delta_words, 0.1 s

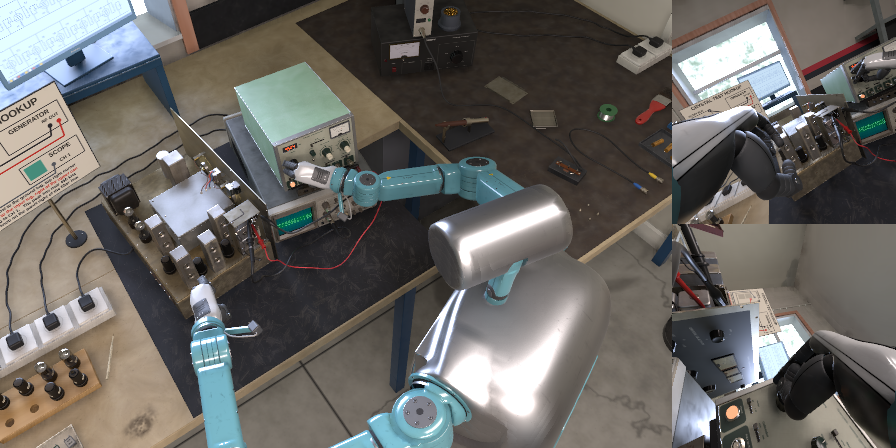R -179 1129 1030, -65 45 61, -68 -71 -19, 0, tips 21 44 80, 17 49 125, 6 44 74. L -312 1115 643, 4 85 52, 53 42 -73, 15, tips 17 -26 106, 17 -68 108, 6 -43 74. Base. Camera 1389, -4 80 60, 100 5 0

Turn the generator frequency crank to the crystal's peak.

R left 1 up 9 away 1t500500500i499501500m500500500 L open 1t500500500i500500500m500500500 B500500500
